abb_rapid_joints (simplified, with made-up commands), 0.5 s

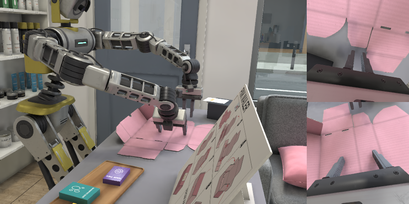R joints 78 38 -98 64 -47 58 -82, 545 -147 18, 2 67 -74, 100 -3 0, 84. L joints 93 -2 -126 40 -60 71 -59, 579 53 28, 0 1 -100, -100 8 0, 20. Torso joints 364. Base. Camera 705 -1183 392, -22 94 -25, 97 23 3
T_ROB_R: MoveAbsJ [77.7,38.2,-98.2,63.6,-47.1,57.9,-82.1], v10, fine, tool0;
T_ROB_R: g_MoveTo 84.0;
T_ROB_L: MoveAbsJ [93.1,-1.8,-125.8,40.2,-59.6,70.6,-59.1], v10, fine, tool0;
T_ROB_L: g_MoveTo 20.0;
Set_torso [364.1];
Set_base [0.0,0.0,0.0];

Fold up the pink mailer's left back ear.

T_ROB_R: MoveAbsJ [76.5,37.0,-98.9,62.4,-47.9,56.9,-82.7], v30, fine, tool0;
T_ROB_R: g_MoveTo 84.1;
T_ROB_L: MoveAbsJ [90.2,-4.2,-125.7,35.8,-60.0,70.5,-60.4], v40, fine, tool0;
Set_torso [363.1];
